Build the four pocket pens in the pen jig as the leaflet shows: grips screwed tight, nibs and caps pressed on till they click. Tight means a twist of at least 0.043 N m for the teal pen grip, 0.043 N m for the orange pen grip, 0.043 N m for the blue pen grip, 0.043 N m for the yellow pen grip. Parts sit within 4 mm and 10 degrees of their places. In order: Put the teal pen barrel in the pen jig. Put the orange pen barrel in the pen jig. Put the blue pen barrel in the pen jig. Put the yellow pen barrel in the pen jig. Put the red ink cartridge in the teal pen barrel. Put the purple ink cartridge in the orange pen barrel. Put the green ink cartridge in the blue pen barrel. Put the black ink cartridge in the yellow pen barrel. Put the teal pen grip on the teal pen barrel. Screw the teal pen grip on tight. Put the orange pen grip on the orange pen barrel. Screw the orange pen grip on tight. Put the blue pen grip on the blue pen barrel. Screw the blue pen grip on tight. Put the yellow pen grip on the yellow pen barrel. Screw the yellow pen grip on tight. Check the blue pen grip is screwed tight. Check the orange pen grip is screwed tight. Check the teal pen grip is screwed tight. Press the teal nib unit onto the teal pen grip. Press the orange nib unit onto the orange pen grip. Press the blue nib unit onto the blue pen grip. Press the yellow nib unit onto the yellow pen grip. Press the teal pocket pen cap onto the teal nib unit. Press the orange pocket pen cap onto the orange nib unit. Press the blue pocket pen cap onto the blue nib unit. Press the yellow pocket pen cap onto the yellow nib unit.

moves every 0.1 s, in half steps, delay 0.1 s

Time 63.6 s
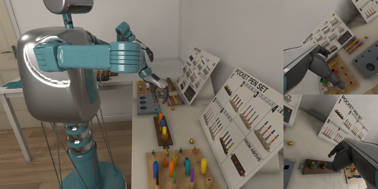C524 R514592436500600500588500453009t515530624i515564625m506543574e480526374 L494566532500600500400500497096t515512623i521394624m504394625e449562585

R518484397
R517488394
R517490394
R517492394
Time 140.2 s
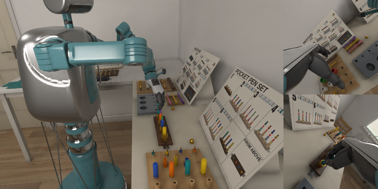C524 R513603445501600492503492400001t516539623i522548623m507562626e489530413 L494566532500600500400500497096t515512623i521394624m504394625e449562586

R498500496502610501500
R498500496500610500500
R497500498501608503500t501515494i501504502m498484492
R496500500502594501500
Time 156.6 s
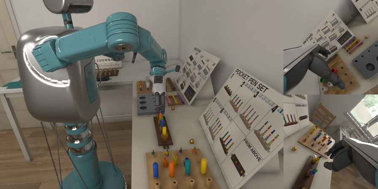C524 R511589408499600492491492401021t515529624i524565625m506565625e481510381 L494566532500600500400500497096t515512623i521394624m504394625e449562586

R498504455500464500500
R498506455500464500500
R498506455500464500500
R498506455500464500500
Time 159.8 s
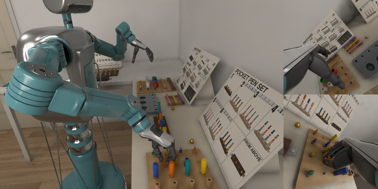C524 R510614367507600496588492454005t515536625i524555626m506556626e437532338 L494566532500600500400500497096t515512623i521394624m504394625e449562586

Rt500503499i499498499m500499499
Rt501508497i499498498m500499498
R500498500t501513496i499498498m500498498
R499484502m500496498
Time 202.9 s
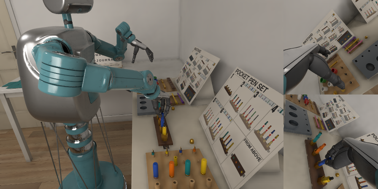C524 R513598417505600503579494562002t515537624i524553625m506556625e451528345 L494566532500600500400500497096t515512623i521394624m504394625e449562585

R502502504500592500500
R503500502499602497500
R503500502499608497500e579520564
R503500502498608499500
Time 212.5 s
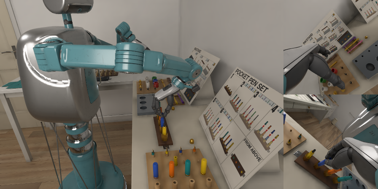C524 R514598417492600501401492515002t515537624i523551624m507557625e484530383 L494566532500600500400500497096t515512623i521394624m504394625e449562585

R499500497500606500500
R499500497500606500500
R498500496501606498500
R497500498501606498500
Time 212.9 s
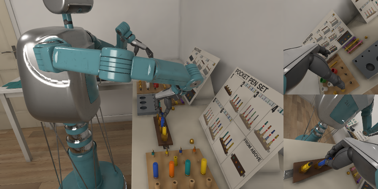C524 R514598416495600505442493581002t515538624i523551624m507558625e473530363 L494566532500600500400500497096t515512623i521394624m504394625e449562585

R496502500501604498500t500506499i500499500m499494498
R496502500500600500500t500502500m500498500
R497502501500596500500t500499500i500501500m500501500
R497502501501582498500i500502500m500501500
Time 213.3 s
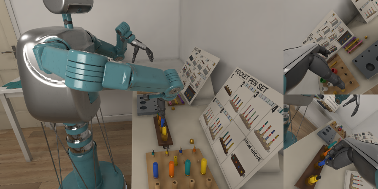C524 R513598416500600507515494599003t515537624i523551625m507558626e458526349 L494566532500600500400500497096t515512623i521394624m504394625e449562585

R497502501501564498500t500498499i500503500m500502499
R499500502501542498500t500498499i500504500m500502499e492462498
Rt500494500i501509500m500505499
R500500500500490500500t500496501i501512501m500504500
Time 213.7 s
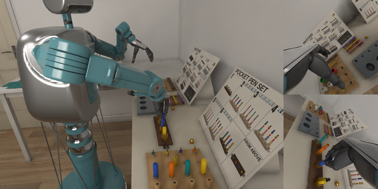C524 R513598416504600506553492584008t515535623i523554624m507561625e455519347 L494566532500600500400500497096t515512623i521394624m504394625e449562585

R501500498499462502500t501497501i500508501m500502500
R501502498499438502500
R502500501502418501500
R502498501502406501500t500499500
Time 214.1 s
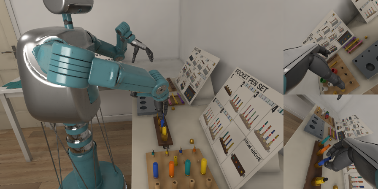C524 R513599416501600506523494597019t515530624i523564625m507564625e459527350 L494566532500600500400500497096t515512623i521394624m504394625e449562585

R503498502502398501500
R503500502500394500500
R503502502500394500500m499500500
R502502501500394500500
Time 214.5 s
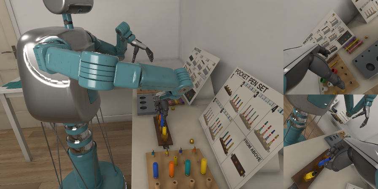C524 R513598416496600507450492586019t515530624i523564625m507564625e474531365 L494566532500600500400500497096t515512623i521394624m504394625e449562585

R502502501498392499500
R503500502497392498500
R503500502497394498500e536490590
R502500501497394498500
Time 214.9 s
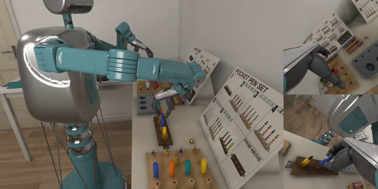C524 R513598417492600503403491524019t515530624i523564625m506564625e484532384 L494566532500600500400500497096t515512623i521394624m504394625e449562585

R502500501497392498500
R502500501497392498500e514472545
R502500501497392498500
R500500500498394499500
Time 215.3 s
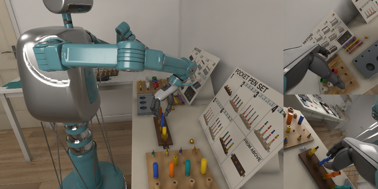C524 R514598417493600496415492447019t515530624i523564625m506564625e487527394 L494566532500600500400500497096t515512623i521394624m504394625e449562585

R500500500501394498500
R500498500501394498500
R499498502500394500500
R497500501500396500500e489460475
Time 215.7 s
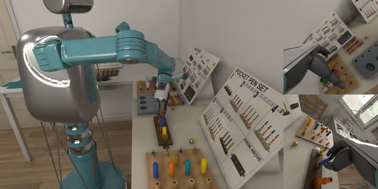C524 R514598417498600493480492402019t515530624i523564625m506564625e486520391 L494566532500600500400500497096t515512623i521394624m504394625e449562585

R496500500500396500500
R496500500500394500500
R496500500502394501500e469490425
R498500499502396501500e457514402
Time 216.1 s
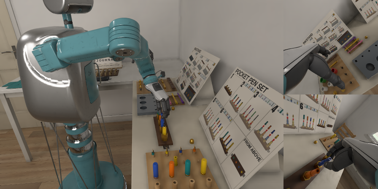C524 R513598417504600493556492417019t515530624i523564625m506564625e481514380 L494566532500600500400500497096t515512623i521394624m504394625e449562585

R499502497500396500500e444526389
R498500499503394499500e423538382
R497502498503394499500e402554377
R501498494501396498500t500503500i500497500m500497500e399548398
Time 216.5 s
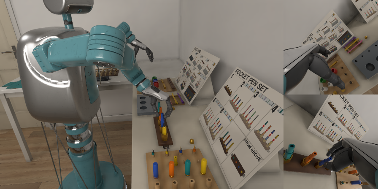C524 R513598418506600498598493482019t515530624i523564625m506564625e466522356 L494566532500600500400500497096t515512623i521394624m504394625e449562585

R502502492500402500500t500505500i500496500m500495500e415530428
R503500495502408501500i500495500e442498457
R502500497504422500500t500504500i500495500m500495500e468486479
R505498496504436500500t500504500i500495500m500495500
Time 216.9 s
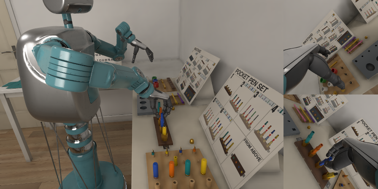C524 R512599417506600502585494552010t515534624i523559625m506560625e453523346 L494566532500600500400500497096t515512623i521394624m504394625e449562585

R506498497503460499500t500504500i500495500m500495500
R505498499501484498500t499500500i500495500m500501500
Rt500499500i500495500
Rt500505498i500499499m500497498
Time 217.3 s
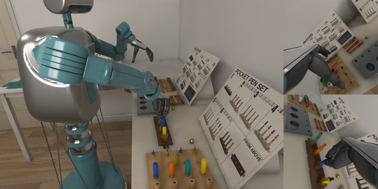C524 R513598417506600506570492571006t515535625i524554626m506558626e453520346 L494566532500600500400500497096t515512623i521394624m504394625e449562585

Rt501510497i499498498m500494498
Rt501508498
R499502502499518502500t500509497i499497498e494526494
R497502501499544502500t500508498m500495498
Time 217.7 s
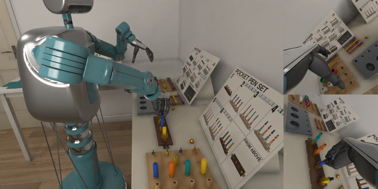C524 R513598417505600505571493570003t516537624i523554625m506557625e453522346 L494566532500600500400500497096t515512623i521394624m504394625e449562585

R498502499498574499500i499496499e499552497
R502500501498594499500t500509497m500494497
R503500502501606498500t501511496m500493497
R502500504501608498500t501512496i499495498e579520564
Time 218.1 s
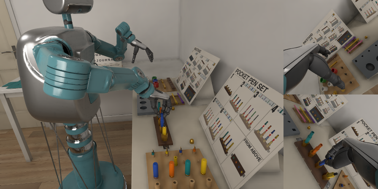C524 R513598417506600501598494519002t515538624i523553625m507557625e458531349 L494566532500600500400500497096t515512623i521394624m504394625e449562585

R502500504499608497500
R502500504497608498500t500511496m499492497
R501502503497606501500i499496498e576510597
R501502503499606502500e568478602
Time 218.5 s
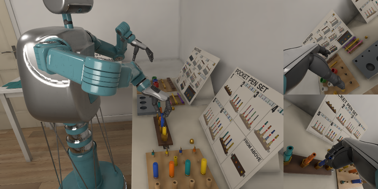C524 R513598417506600497582493443002t516538624i524553625m507557626e475535367 L494566532500600500400500497096t515512623i521394624m504394625e449562585

R502502501496606502500e558458600
R502500501496608502500e545452595
R501500498497608501500e533452586
R501500498497606501500e522452575
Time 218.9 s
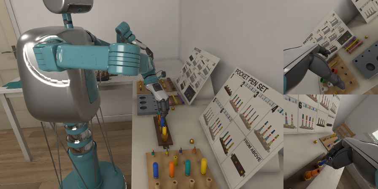C524 R513599417501600493516493402001t516538624i524553624m506556626e485525386 L494566532500600500400500497096t515512623i521394624m504394625e449562585

R503500499500606500500e515482557
R503500499500606500500
R501500498500606500500
R501500498500606500500
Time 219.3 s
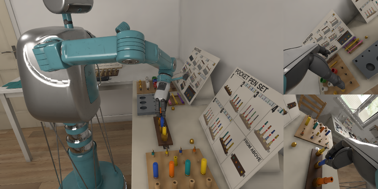C524 R514598417495600494440492420001t516538624i524553624m506557626e487526394 L494566532500600500400500497096t515512623i521394624m504394625e449562585

R502500497500604500500
R500500496500604500500i499497499m499491495
R499500497500606500500e491510460
R499502497500606500500
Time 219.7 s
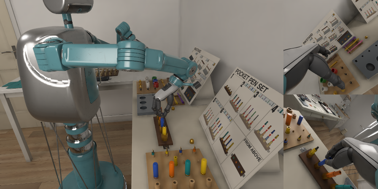C524 R514599417492600499401492487001t516538624i524553625m506556625e486530388 L494566532500600500400500497096t515512623i521394624m504394625e449562585

R499500497500604500500
R498500496500604500500
R498500496500606500500
R498500499500606500500
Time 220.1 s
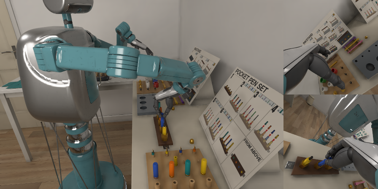C524 R514599416494600504422492562001t516538624i524553625m506556625e478531370 L494566532500600500400500497096t515512623i521394624m504394625e449562585

R497500498501606498500
R497500498501606498500t499510497m500493497
R496500500501602498500t499504499i500499500m500497499
R497502501500598500500t500499500i500501500m500501500
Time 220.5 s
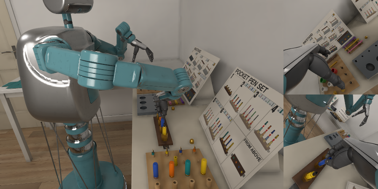C524 R513599416499600507490493599002t516538624i524553625m506556625e462528352 L494566532500600500400500497096t515512623i521394624m504394625e449562585

R496502502501588498500
R496500502501570498500t500498500i500502500m500501500
R496500502501552498500t500498500i500503500m500501500
R499500502503528499500t500497500i500504500m500503500
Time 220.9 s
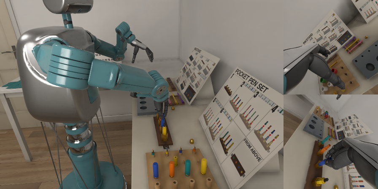C524 R513599416503600506547493588006t515536624i524555625m506558626e455521347 L494566532500600500400500497096t515512623i521394624m504394625e449562585

R499500502502502501500t500493500i500510500m500508499
R501502498499474502500
R501502498497452501500m501504500
R501502498500430500500t500498500
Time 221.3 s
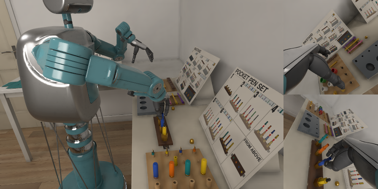C524 R513599416503600506542493590021t515529624i524565625m506566625e456524347 L494566532500600500400500497096t515512623i521394624m504394625e449562585

R502502501502414501500
R502502504502404501500
R503502502501398498500
R503504502500394500500
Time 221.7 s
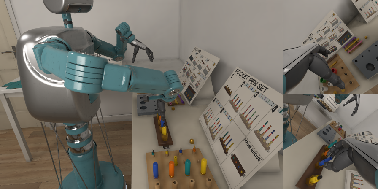C524 R513599416498600507479492597022t515528624i524566625m507566625e468531357 L494566532500600500400500497096t515512623i521394624m504394625e449562585

R503504502500394500500
R503504502498394499500
R502504501498392499500
R502504501496392500500
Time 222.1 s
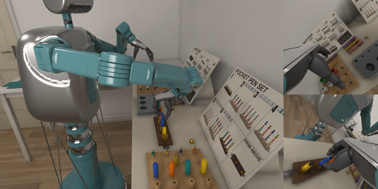C524 R514600417493600506416491553022t515528624i524566625m507566625e481534377 L494566532500600500400500497096t515512623i521394624m504394625e449562585

R502504501497392498500e533490583
R503504502497392498500
R502504501497394498500
R502502501497394498500e508472535
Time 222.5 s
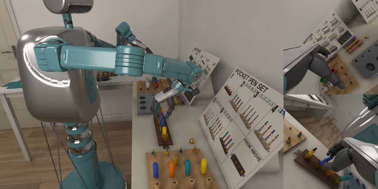C524 R513601417491600499403492477022t515528624i524566625m507566625e487532392 L494566532500600500400500497096t515512623i521394624m504394625e449562585

R500502500498392499500
R499502502500392500500
R499504502501394498500e499464497
R500504500501396498500
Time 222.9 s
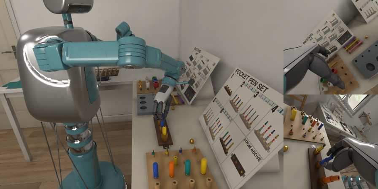C524 R513602417495600493450492414022t515528624i524566625m507566625e487525394 L494566532500600500400500497096t515512623i521394624m504394625e449562585

R498502499500396500500
R497502501500396500500
R497504501500394500500
R496504500500394500500e478480441
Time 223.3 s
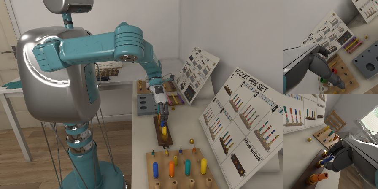C524 R514602417502600492527492404022t515528624i524566625m507566625e485517387 L494566532500600500400500497096t515512623i521394624m504394625e449562585

R496504500502396501500e467506414
R498504499502396501500e452524391
R499502497503394499500e433534383
R497504498503394499500e417540380
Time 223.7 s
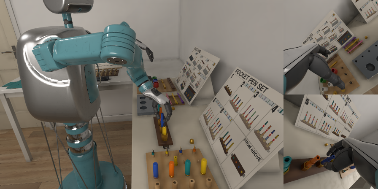C524 R513603417506600496588493452022t515528624i524566625m507566625e475521366 L494566532500600500400500497096t515512623i521394624m504394625e449562585

R499502497503396499500i500501500e403548389
R500502496501396498500t500505500i500497500m500495500e402542406
R502502492501398498500
R504500493502406501500i500496500m500495500e454486467
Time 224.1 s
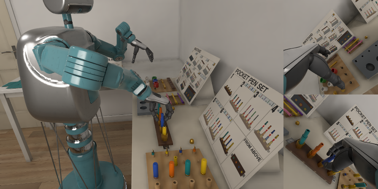C524 R512604417507600501596493529018t515531624i524565625m507563625e456527348 L494566532500600500400500497096t515512623i521394624m504394625e449562585

R504498498503422502500t500504500i500496500m500499500
R505498499505448499500
Rt500503500i500496500
R504498498500496500500t500498500i500496500
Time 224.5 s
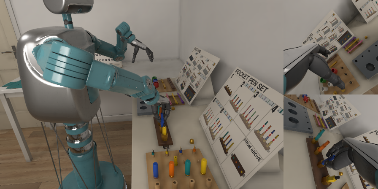C524 R513603417505600506570492571012t516534624i524560625m507562626e455522347 L494566532500600500400500497096t515512623i521394624m504394625e449562585

Ri500496500
Ri500496500
Ri500496500
Ri500495500
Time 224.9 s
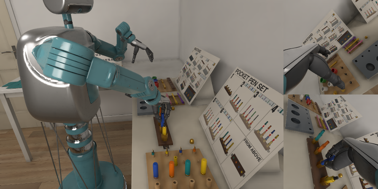C524 R513603417505600506570492571011t516532624i524556625m507562626e455521347 L494566532500600500400500497096t515512623i521394624m504394625e449562585

Rt500501500i500497500m500499500
R497502501500508500500t500506499i499498499m500497499
R497502501500534500500t500509498i499497498m500495498e481546485
R497502501497564501500t500509497
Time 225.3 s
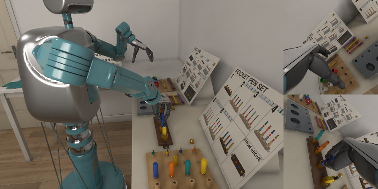C524 R513604417505600505574493567008t515534624i524553625m507560625e454526346 L494566532500600500400500497096t515512623i521394624m504394625e449562585

R500500500497588501500t501509497i499497499m499495498e509558508
R503498502499604497500t501509497i498496498m499493497
R503498502499610497500t501510497i498495498m499492497e568534555
R503500502499610497500t501512496i498494497m500491496
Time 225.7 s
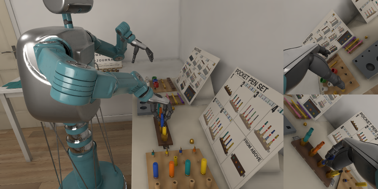C524 R513604417507600500600493506005t516536623i523552625m506560625e461536352 L494566532500600500400500497096t515512623i521394624m504394625e449562586

R503500499498610499500t501514495e582522586
R500500500500610500500e575514594
R500500500497608501500i499495498e570490598
R500500500496608502500m499491496e561468598
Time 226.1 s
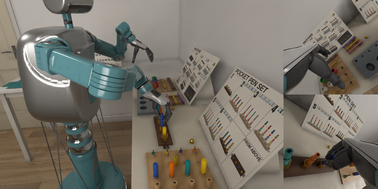C524 R513604418506600496572493431004t516537623i523552624m507560625e478538371 L494566532500600500400500497096t515512623i521394624m504394625e449562585

R498500499496610502500e548456592
R499498497497610501500e535454583
R499498497497608501500e525456572
R499500497500608500500e518464561
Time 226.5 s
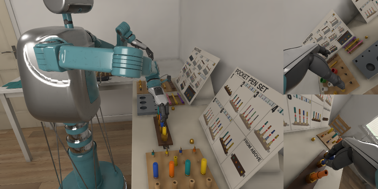C524 R514604417500600492499492400004t515537623i523551624m507561625e486529389 L494566532500600500400500497096t515512623i521394624m504394625e449562585

R498498499500610500500
R497498498500610500500t500512496i500499500m499489495e503516518
R497500498502608501500
R497500501502600501500i500502501m499487494
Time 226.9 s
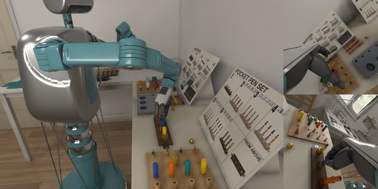C524 R514603417494600494427492433002t515538623i523548623m506562626e487530395 L494566532500600500400500497096t515512623i521394624m504394625e449562585

R497500501500584500500
R496500502500562500500
R496500502503532499500t504513496i501505503m499486494
hold
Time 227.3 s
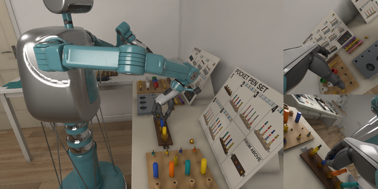C524 R514603416492600497402491481001t513538623i522545622m507562626e487533392 L494566532500600500400500497096t515512623i521394624m504394625e449562585

hold
hold
Rt500507497i501504501m499491496
R495500504t499501499i500501500m500498499
Rt499499500m500501500
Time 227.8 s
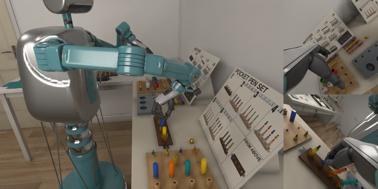C524 R514603416492600498402492483001t515537623i522544622m506562626e486533391 L494566532500600500400500497096t515512623i521394624m504394625e449562585

Rt500499500i500502501m500502500
Rt500499500i501504501m500502500
Rt500498500i501505501m500503500
Rt500493500i502515502m500506499
Rt500492500i502522503m500503499
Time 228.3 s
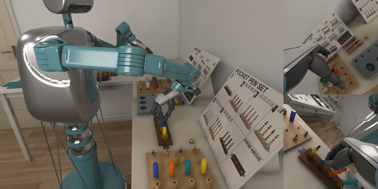C524 R514603416492600498402492483008t515533624i522545621m506567626e486533391 L494566532500600500400500497096t515512623i521394624m504394625e449562585

Rt500495501i502524504m500500499
R497502505i502527505
R500502500500494500500i501512502m500498500
R501502498500470500500i500499501
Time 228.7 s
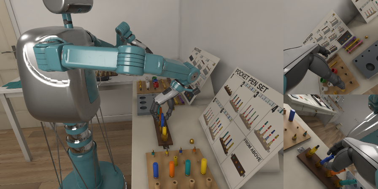C524 R513603417491600499402491481027t515528624i524574625m506567625e487533391 L494566532500600500400500497096t515512623i521394624m504394625e449562586

R500502500501442498500i500493500
R501500503501416498500i500493500
R501500503500400500500
R499500502500394500500
